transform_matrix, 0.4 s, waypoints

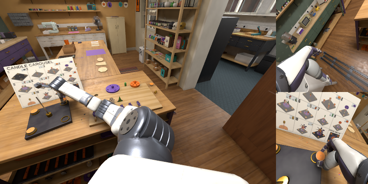R 685 -579 67, 26 9 -96, 44 -90 4, 20, tips 15 22 124, 15 70 125, 7 45 62, -10 42 56, -22 42 51. L 555 313 247, 0 0 -100, -100 0 0, 96, tips 15 12 123, 21 -106 124, 4 -106 125, -13 -107 122, -28 -104 102. Base. Head -81 37. Camera 65 -85 578, 13 -78 -61, -99 -16 0
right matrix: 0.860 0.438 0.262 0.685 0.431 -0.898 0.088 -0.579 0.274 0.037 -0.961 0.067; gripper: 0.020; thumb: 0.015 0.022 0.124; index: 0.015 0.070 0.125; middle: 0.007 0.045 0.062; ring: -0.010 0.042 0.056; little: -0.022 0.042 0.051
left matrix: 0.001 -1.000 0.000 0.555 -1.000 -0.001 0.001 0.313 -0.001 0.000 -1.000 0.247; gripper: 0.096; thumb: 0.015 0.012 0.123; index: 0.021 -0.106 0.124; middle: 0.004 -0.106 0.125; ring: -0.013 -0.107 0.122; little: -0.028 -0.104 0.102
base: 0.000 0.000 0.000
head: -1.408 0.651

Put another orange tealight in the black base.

right matrix: 0.858 0.439 0.268 0.695 0.431 -0.898 0.089 -0.576 0.279 0.039 -0.959 0.055; gripper: 0.005; thumb: 0.016 0.034 0.121; index: 0.017 0.059 0.122; middle: 0.007 0.044 0.063; ring: -0.011 0.042 0.057
left matrix: 0.000 -1.000 0.001 0.555 -1.000 0.000 0.000 0.313 0.000 -0.001 -1.000 0.248
base: -0.001 -0.001 0.000
head: -1.406 0.652
